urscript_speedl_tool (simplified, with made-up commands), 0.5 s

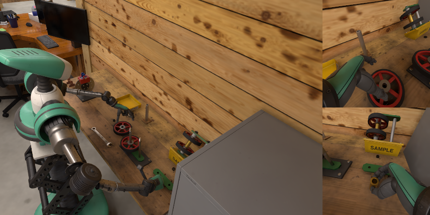R 32 1174 806, -26 86 43, 87 1 50, 19, tips 15 29 124, 24 64 125, 6 62 125, -10 41 57, -21 40 52. L -179 1149 1292, 18 86 -47, -93 0 -36, 96, tips 15 12 123, 23 -105 124, 6 -106 125, -10 -40 66, -21 -39 60. Base. Camera 1218, 5 62 79, 100 -7 0

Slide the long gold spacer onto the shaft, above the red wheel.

right: speedl(in_tool([0.018, 0.000, -0.031, 0.00, 0.00, 0.00]), a=5)
right: rq_move(242)
right: set_thumb([0.000, 0.000, 0.000])
right: set_index([0.000, 0.000, 0.000])
right: set_middle([0.000, 0.000, 0.000])
right: set_ring([0.001, 0.003, -0.001])
right: set_little([-0.001, 0.003, -0.003])
left: speedl(in_tool([0.000, 0.001, 0.000, 0.00, 0.00, 0.00]), a=5)
left: rq_move(0)
left: set_thumb([0.000, 0.000, 0.000])
left: set_index([0.000, 0.000, 0.000])
left: set_middle([0.000, 0.000, 0.000])
left: set_ring([0.000, 0.000, 0.000])
left: set_little([0.000, 0.000, 0.000])
set_base([0.000, 0.000, 0.000])
